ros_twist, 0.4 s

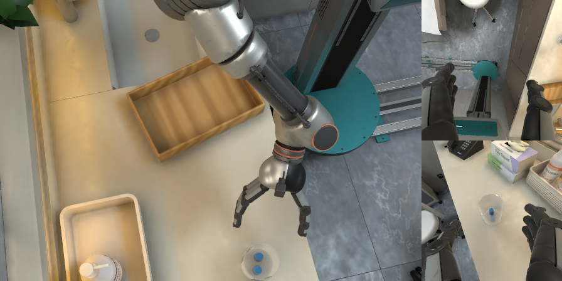R 515 -479 157, 69 -33 -64, -42 -91 0, 117, tips 0 -68 145, 23 66 147, 0 66 147, -23 66 147. L 479 -74 371, 0 0 -100, 0 -100 0, 126, tips 0 76 145, 23 -74 147, 0 -74 147, -23 -74 147. Camera 630 -631 1105, -31 7 -95, 22 98 0

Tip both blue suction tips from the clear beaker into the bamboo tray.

right_twist: {linear: {x: 0.042, y: -0.018, z: -0.061}, angular: {x: 0.00, y: 0.00, z: 0.00}}
right_gripper: {position: 0.104}
right_thumb: {thumb_x: 0.000, thumb_y: 0.014, thumb_z: -0.001}
right_index: {index_x: 0.000, index_y: -0.017, index_z: 0.000}
right_middle: {middle_x: 0.000, middle_y: -0.017, middle_z: 0.000}
right_ring: {ring_x: 0.000, ring_y: -0.017, ring_z: 0.000}
left_twist: {linear: {x: 0.000, y: 0.000, z: 0.000}, angular: {x: 0.00, y: 0.00, z: 0.00}}
left_gripper: {position: 0.126}
left_thumb: {thumb_x: 0.000, thumb_y: 0.000, thumb_z: 0.000}
left_index: {index_x: 0.000, index_y: 0.000, index_z: 0.000}
left_middle: {middle_x: 0.000, middle_y: 0.000, middle_z: 0.000}
left_ring: {ring_x: 0.000, ring_y: 0.000, ring_z: 0.000}
